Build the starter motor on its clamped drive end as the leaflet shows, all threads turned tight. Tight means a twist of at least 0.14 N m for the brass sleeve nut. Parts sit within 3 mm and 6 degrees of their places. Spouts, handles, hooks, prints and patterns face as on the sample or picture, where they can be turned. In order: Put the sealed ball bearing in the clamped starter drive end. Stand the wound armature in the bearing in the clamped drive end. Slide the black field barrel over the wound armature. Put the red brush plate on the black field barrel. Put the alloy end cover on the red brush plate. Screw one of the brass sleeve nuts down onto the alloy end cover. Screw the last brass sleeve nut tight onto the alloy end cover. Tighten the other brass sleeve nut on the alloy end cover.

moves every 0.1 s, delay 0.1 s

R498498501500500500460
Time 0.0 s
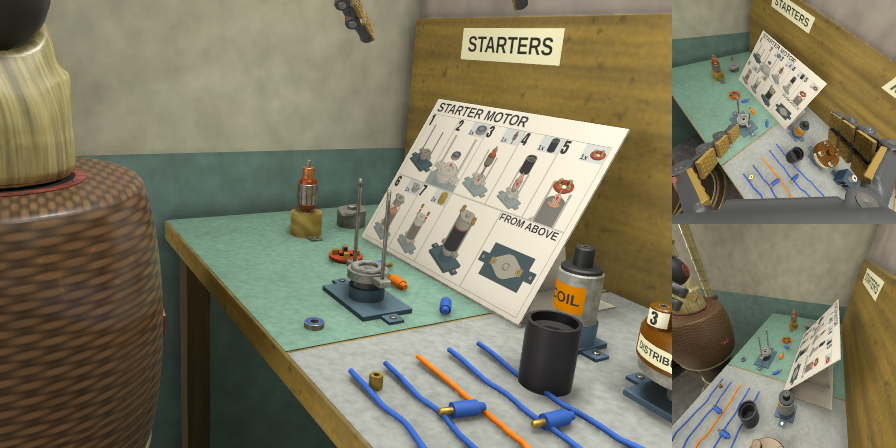C516 R525489408541560569591468474132e428382403

R498499501500500500460
R498500501499500500460
R497503502498500500500
R495508504496499501500
R491518508494498503500
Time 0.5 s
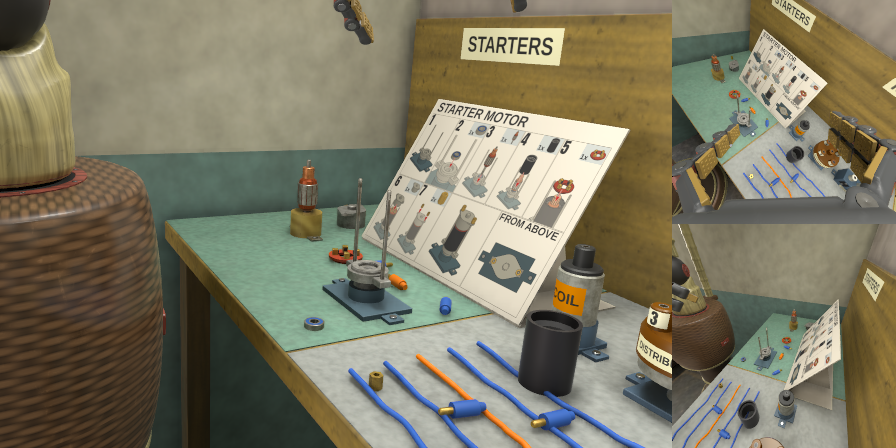C516 R525491408540562568591468475130e427382403

R487528512490497505460
R484537515487497506460
R481543517484496507460
R479548518483496507460
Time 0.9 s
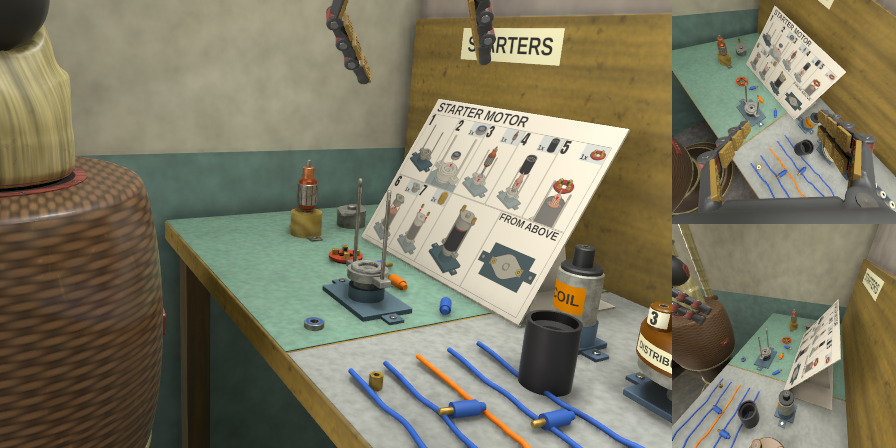C516 R520504413533573559594471483097e428383405

R479549519482496507460
R479550519482495508463
R479549518482495508500
R480550518482496508500
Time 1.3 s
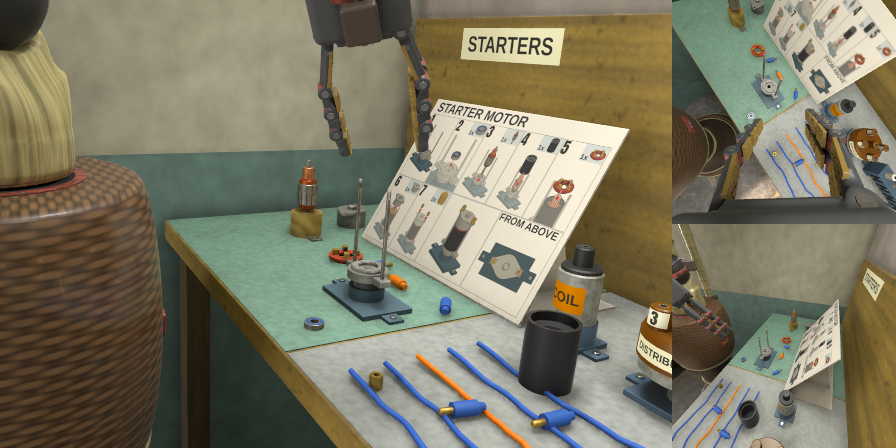C516 R511527422519591538598481497056e433384408

R479549518482496507500
R480549518483495507500
R480547517483495507500
R483544515485496507500
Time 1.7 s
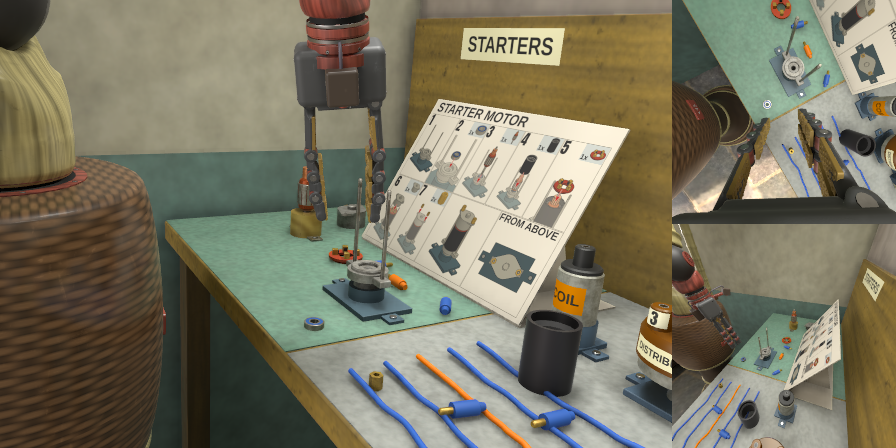C516 R505546428508598518599490506046e449388415

R486539513488497505500
R488532509491498504500
R491524505494499502500
R495515502
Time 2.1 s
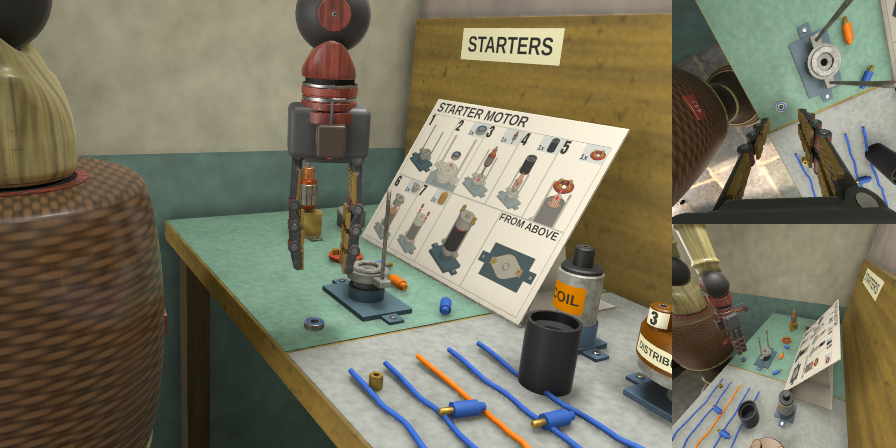C516 R499563434500600501599500511046e464395425

R497509500499500500500
R499503499
R500501499
hold
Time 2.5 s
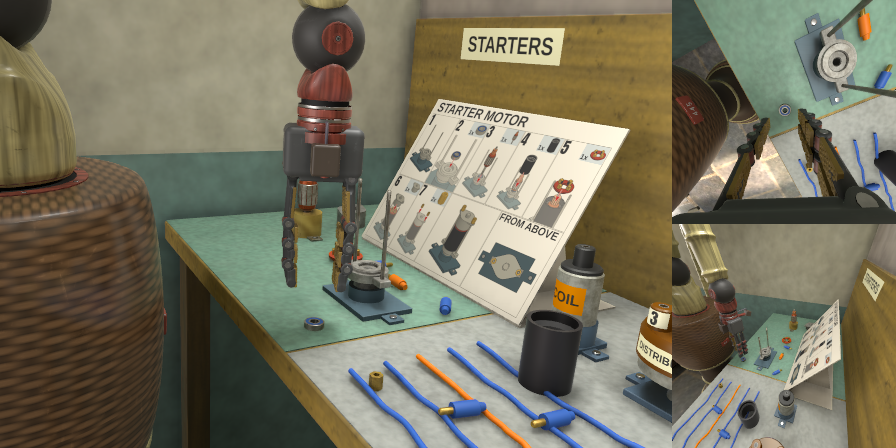C516 R499566434500600499599500511046e467397426

hold
hold
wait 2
R498498499
R498497499
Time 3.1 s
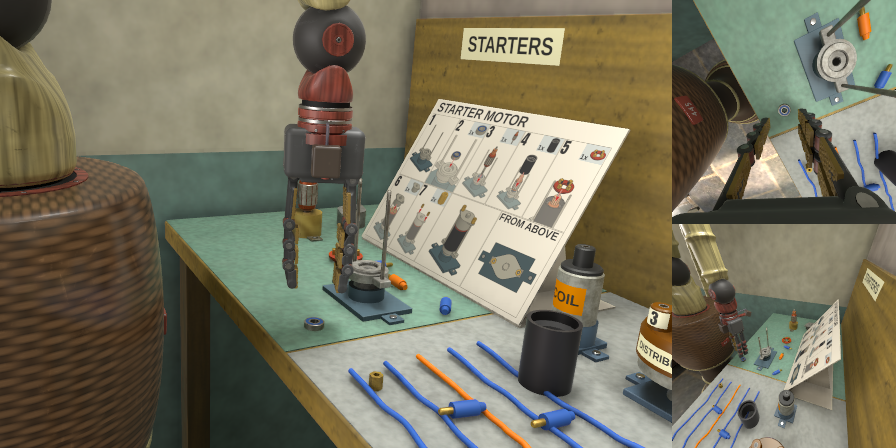C516 R499566434500600500599500511046e467397426

hold
hold
hold
R500500499
R500502500
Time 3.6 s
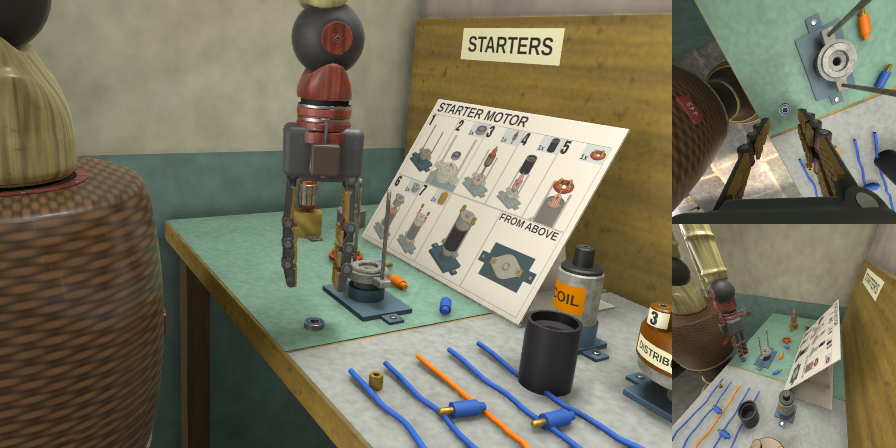C516 R499566434500600500599500511046e467397426

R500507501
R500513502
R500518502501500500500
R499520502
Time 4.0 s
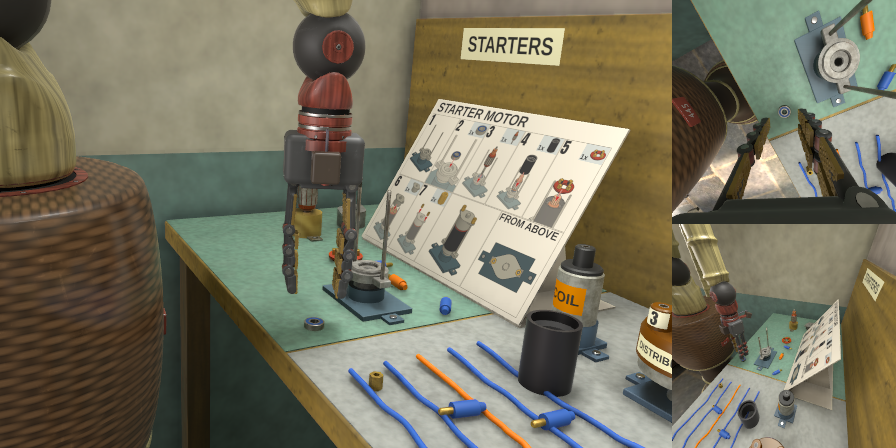C516 R499570435500600500599500511046e472401428

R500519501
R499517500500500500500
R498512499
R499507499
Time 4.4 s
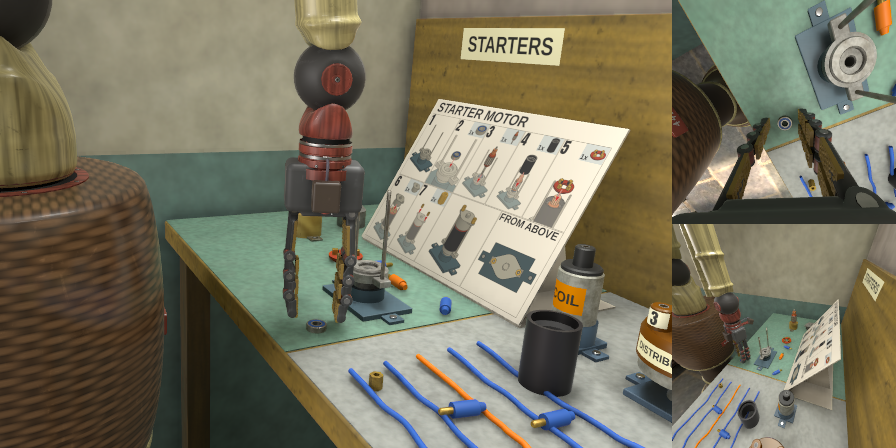C516 R499578435499600500599501511046e478407429

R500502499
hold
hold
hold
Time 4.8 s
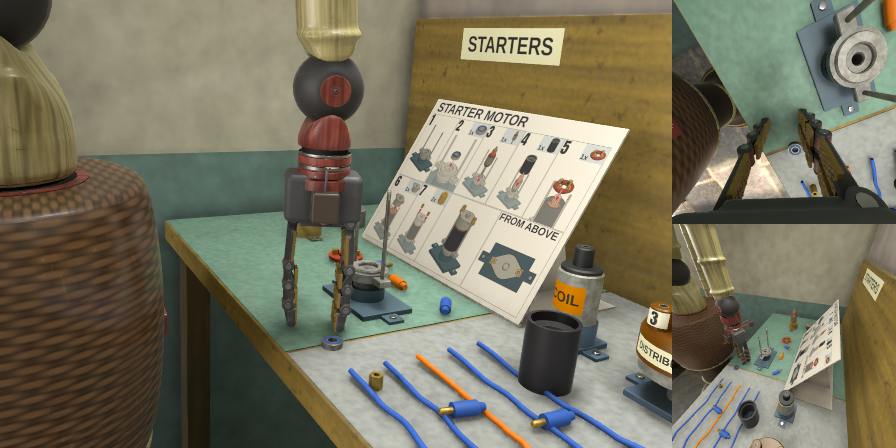C516 R499580435500600500599500511046e479408429

R499497500
R499492500
R499487499
R500484497
R502484494
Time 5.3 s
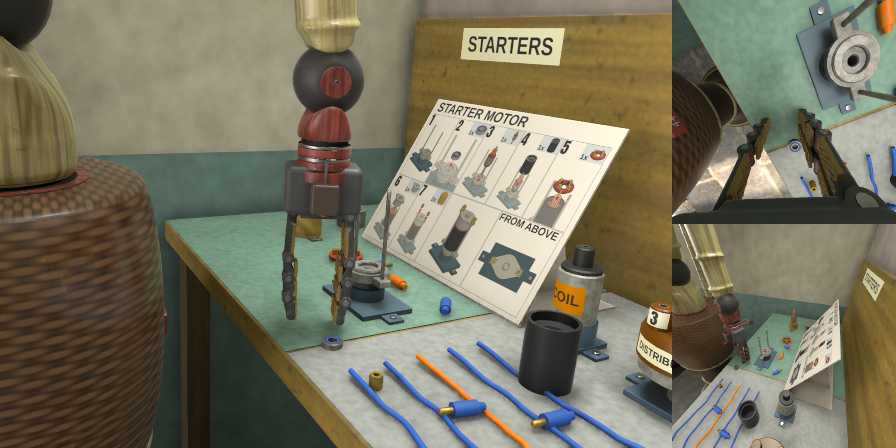C516 R499576435500600500599500511046e475405428

R506488487
R510492480
R511498475
R511503475
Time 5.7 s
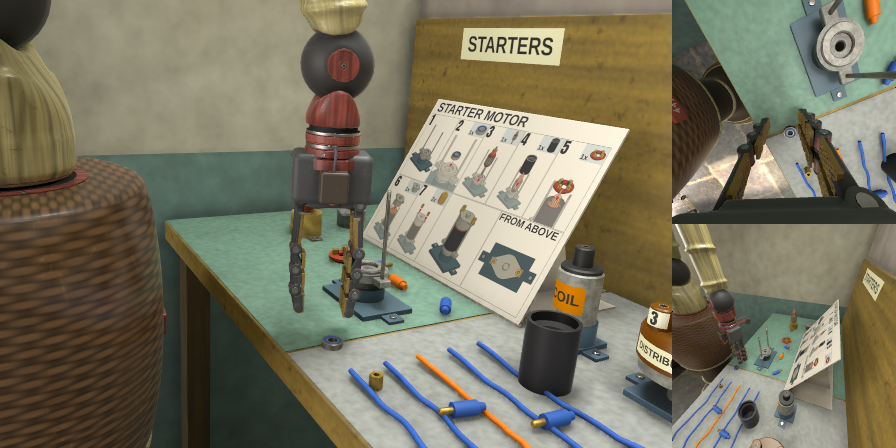C516 R503573427500600500599500511046e474403423

R508510481
R505514489
R501514495
R499510498
